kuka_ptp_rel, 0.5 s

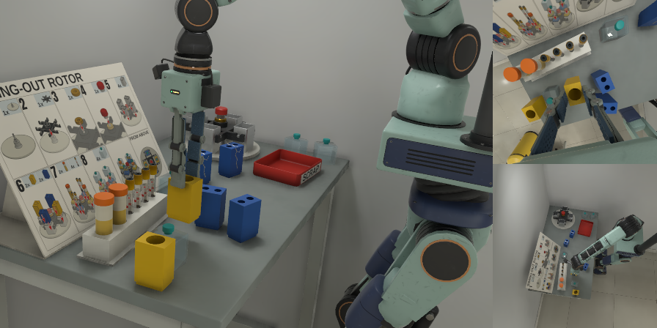R joints -55 38 -15 98 13 45 38, 405 358 136, 1 0 -100, -8 -100 0, 35. Torso joints 399. Base. Camera -4 1139 468, 33 -88 -33, -92 -38 9

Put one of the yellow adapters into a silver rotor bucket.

PTP_REL {A1 8.09, A2 -11.75, A3 -2.53, A4 5.20, A5 -2.93, A6 6.50, A7 -9.13}
GRIP(25.3)
